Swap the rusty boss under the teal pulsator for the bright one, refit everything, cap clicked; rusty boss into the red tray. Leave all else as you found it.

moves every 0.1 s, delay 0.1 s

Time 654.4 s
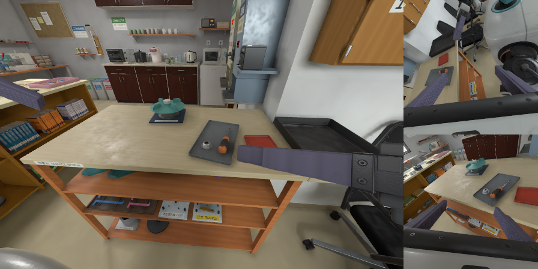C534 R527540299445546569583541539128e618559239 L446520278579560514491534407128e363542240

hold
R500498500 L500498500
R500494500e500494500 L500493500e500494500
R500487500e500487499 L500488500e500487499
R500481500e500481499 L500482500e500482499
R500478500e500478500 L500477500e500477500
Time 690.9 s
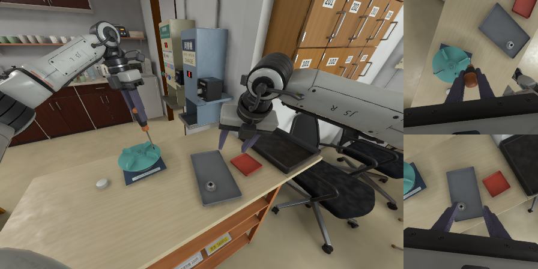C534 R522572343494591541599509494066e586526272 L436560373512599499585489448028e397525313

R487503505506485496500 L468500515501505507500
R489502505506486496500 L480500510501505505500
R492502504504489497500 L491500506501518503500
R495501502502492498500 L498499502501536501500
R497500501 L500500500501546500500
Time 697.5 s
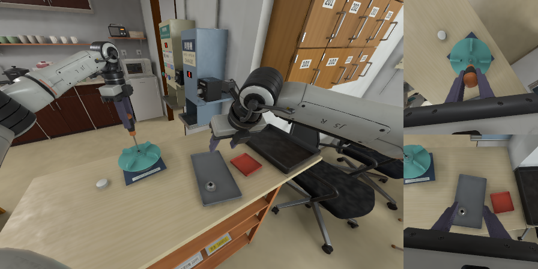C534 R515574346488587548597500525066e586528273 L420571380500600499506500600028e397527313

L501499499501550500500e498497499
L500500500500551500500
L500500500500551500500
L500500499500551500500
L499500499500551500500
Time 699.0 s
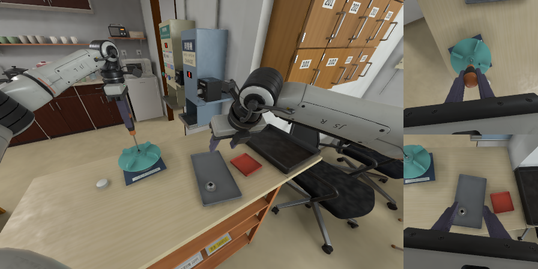C534 R515574346488587548597500525066e586528273 L420570380500600500520500402028e396526313

L500500500500551500500
L500500500500551500500
L500500500500552500500
L500500500500552500500
L500500501500551500500
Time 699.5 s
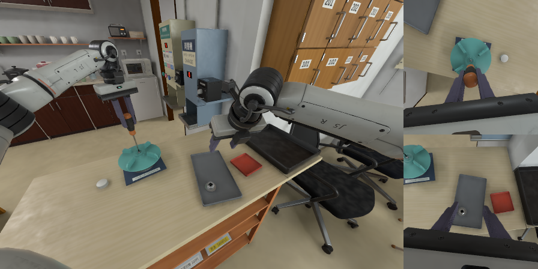C534 R515574346488587548597500525066e586528273 L420571380500600500429500429028e396527313

L500499501500551500500
L500500500500548500500e500497499
L500505500500530500500
L500508500500507500500
L500507500500479500500
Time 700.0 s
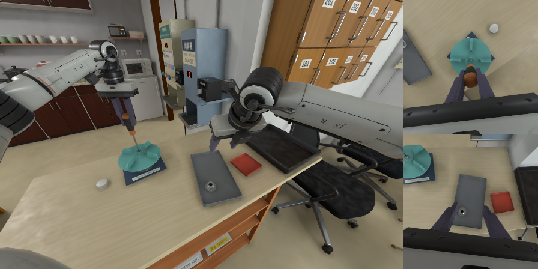C534 R515573346488587548597500525066e585528273 L420571380500600500400500506028e396526313

L500505500500458500500
L500506500500449500500
L500506500500447500500
L499506500500446499500
L499506501500446499500
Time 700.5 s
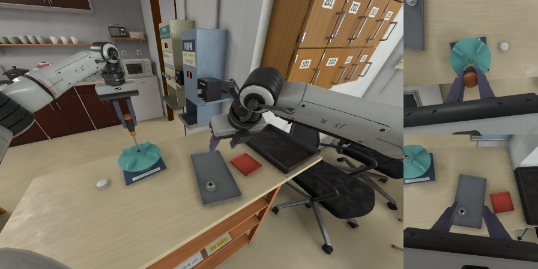C534 R515573346488587548597500525066e585528273 L420571380499600500420499440028e396527313

L500505501499447499500
L500505500500447499500e497499498
L500506500500446499500
L500506500500446499500
L501506501500447499500
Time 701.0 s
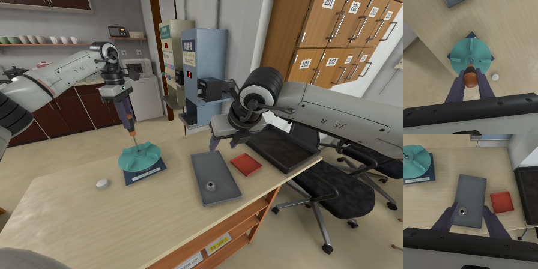C534 R515573346488587548597500525066e585528273 L420571380500600500508500400028e396527313

L500506501500447499500
L500506501500447499500
L500506501500446499500
L501506501500446499500
L501506501500447499500
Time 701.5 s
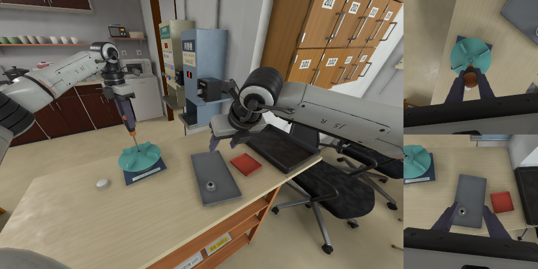C534 R515573346488587548597500525066e585528273 L420571380499600500588500453028e396527313

L500506501500447499500e498499499
L500505501500447499500
L500506501500446499500
L500506502500446500500
L500506502500447500500
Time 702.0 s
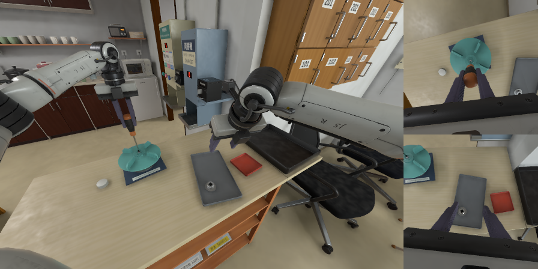C534 R515573346488587548597500525066e585528273 L420571380500600500588500548028e396527313

L500506501500447499500
L499505501500446499500
L500505501500450499500
L500506501500469500500
L500506501500489500500
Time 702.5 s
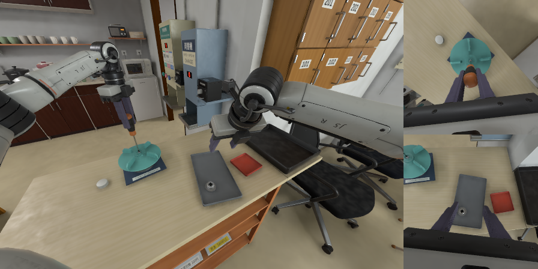C534 R515573346488587548597500525066e585528273 L420571380500600500509500600028e396527313

hold
hold
L500501501500502499500
L500496501500509499500
L500495501500526500500
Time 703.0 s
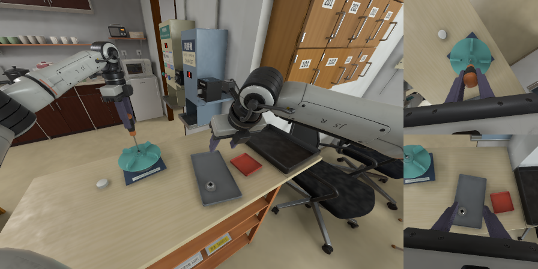C534 R515573346488587548597500525066e585528273 L420571380500600500501500600028e396527313

L500497500501542500500e499496499
L500499499501550500500
L500500500500551500500
L500500500500551500500
L500500500500552500500
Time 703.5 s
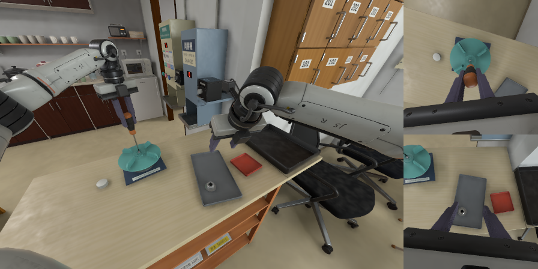C534 R515573346488587548597499525066e586528273 L420570380500600500570500572028e397526313

L500500499500552500500
L500500499500551500500
L500500500500551500500
L499500500500551500500
L500500500500552500500
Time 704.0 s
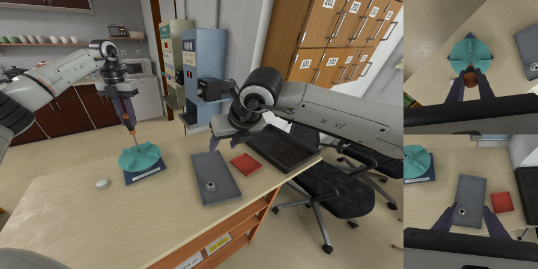C534 R515573346488587548597500525066e585528273 L420570380500600500598500482028e397527313

L500500500500552500500e499497498
L500499500500551500500
L499499500500551500500
L500500500500552500500
L500500500500552500500
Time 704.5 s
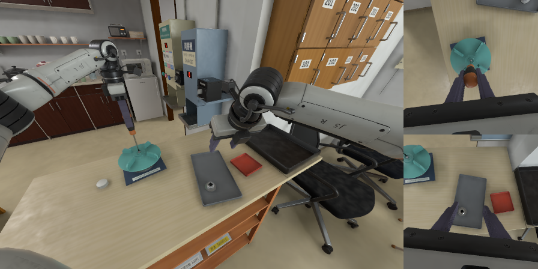C534 R515574346488587548597500525066e585528273 L420570380500600500539500408028e396526313

L499500500500551500500
L499500500500551500500
L500500500500552500500
L500500500500552500500
L500500501500551500500
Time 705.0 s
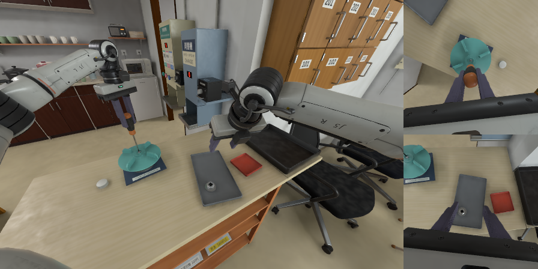C534 R515574346488587548597500525066e586528273 L420570380500600500445500417028e396527313

L500499501500551500500
L501499500500552500500e501496500
L501501500500548500500
L500504500500529500500
L500508500500507500500
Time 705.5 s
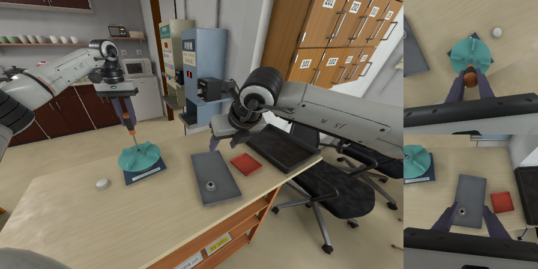C534 R515573346488587548597500525066e585528273 L420570380500600500400500498028e397526313

L500506500500480500500
L500505500500458500500
L499505500500449500500
L499505500500447499500
L499505500500446499500
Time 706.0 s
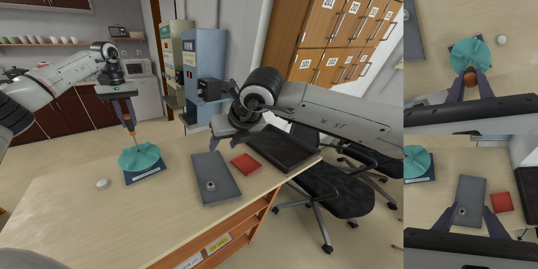C534 R515573346488587548597500525066e585528273 L420571380499600500410499457028e396527313

L500505500500446499500
L500505500499447500500
L500505501499447499500e500499500
L500505500500446499500e497499498
L500505500500446499500e497501498
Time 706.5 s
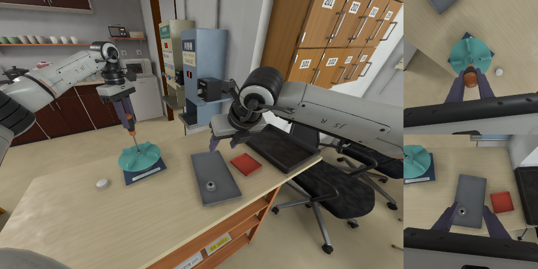C534 R515573346488587548597500525066e585528273 L420571380499600500487500401028e396527313

L500505500500447499500
L501505501500447499500
L501505501500447499500
L501505501500447499500
L501505501500446499500
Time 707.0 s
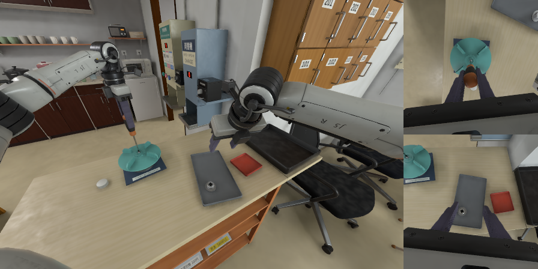C534 R515573346488587548597500525066e585528273 L420571380499600500577500436028e396527313

L500505501500446499500
L500505501500447499500
L500505501500447499500e498499499
L500505501500446500500
L500505501500446500500
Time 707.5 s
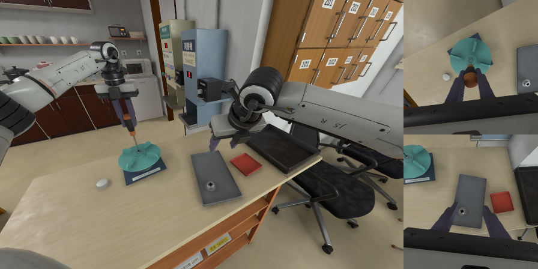C534 R515573346488587548597500525066e585528273 L420571380500600500596500530028e396527313

L500505501500447500500
L500505501500447499500
L499505501500447499500
L500505501500450499500
L500505501500468500500
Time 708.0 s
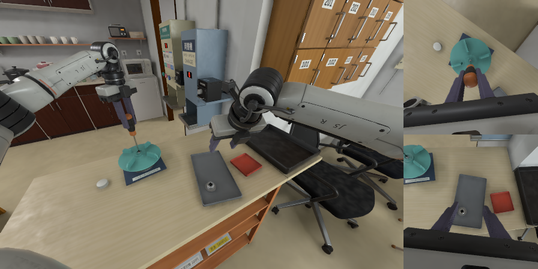C534 R515574346488587548597500525066e585528273 L420571380500600500527500596028e396527313

hold
hold
L499505501500499499500
L499504501
L500500501500502500500
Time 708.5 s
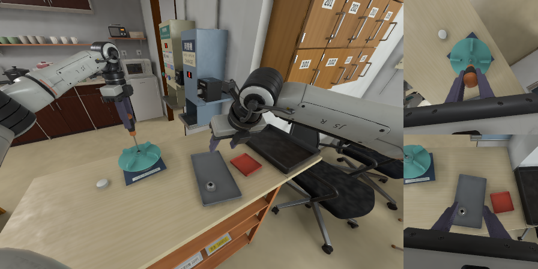C534 R515574346488587548597500525066e585528273 L420571380500600500500500600028e396527313

L500496501500509500500
L500496501500526500500
L500497500501543500500
L500499499500550500500e499496498
L500500500500551500500
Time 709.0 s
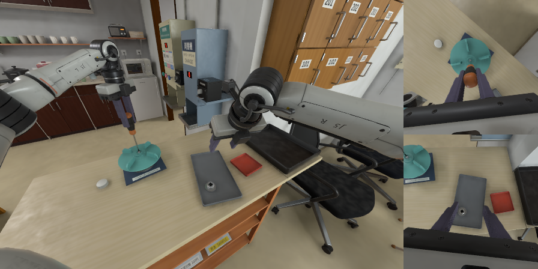C534 R515574346488587548597500525066e585528273 L420570380500600500537500593028e397527313

L500500500500551500500
L500500499500551500500
L500500499500552500500
L500500500500552500500
L500499500500551500500
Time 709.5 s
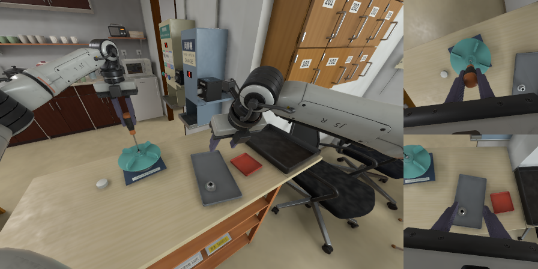C534 R515573346488587548597500525066e585528273 L420570380500600500598500521028e396526313

L500499500500551500500
L499500500500552500500
L499500500500552500500
L500500500500551500500
L500500500500551500500
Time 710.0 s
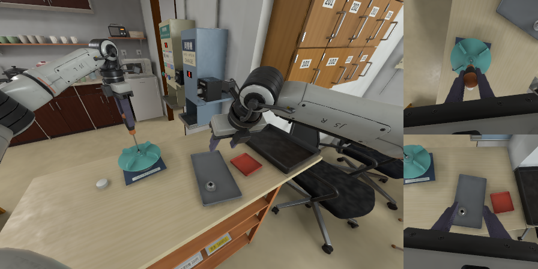C534 R515573346488587548597500525066e585528273 L420570380500600500571500430028e396526313

L500500500500552500500e500497500
L499500500500552500500
L499500500500551500500
L500500500500551500500
L500500500500551500500
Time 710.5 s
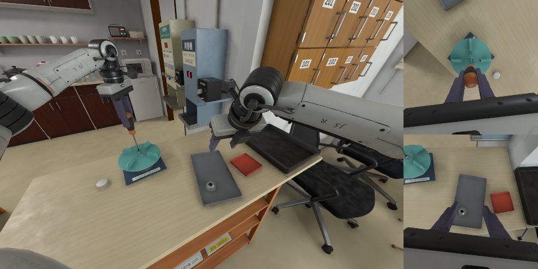C534 R515573346488587548597500525066e585528273 L420570380500600500481500402028e396526312

L500500500500552500500
L500499500500552500500
L500499501500551500500
L500500501500551501500
L501501500500548501500e500497499
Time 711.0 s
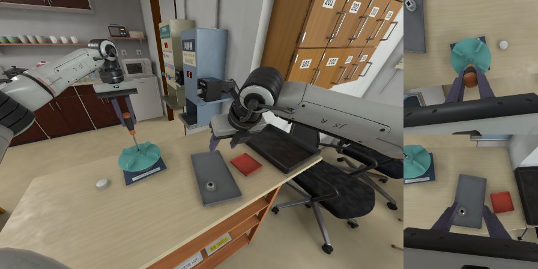C534 R515573346488587548597500525066e586528273 L420570380501600500408500462028e397527313

L501504500500530500500
L500507500500507500500
L500506500500480500500
L499505500500458500500
L499505500500448499500
